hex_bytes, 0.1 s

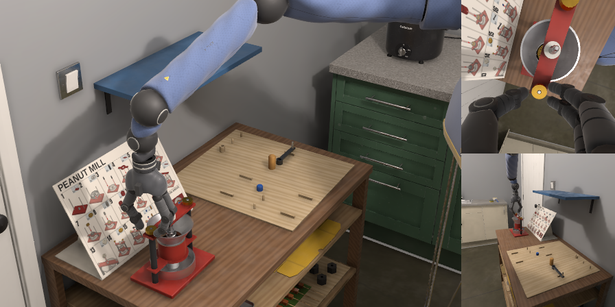R -226 1118 1532, 0 100 0, 94 0 -34, 36, tips 0 -30 177, 15 28 178, -15 28 178. Base. Camera 2129, -1 51 86, 100 1 0

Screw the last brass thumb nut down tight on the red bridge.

8008008007E97FE558C44800800800800800800800800800800800800
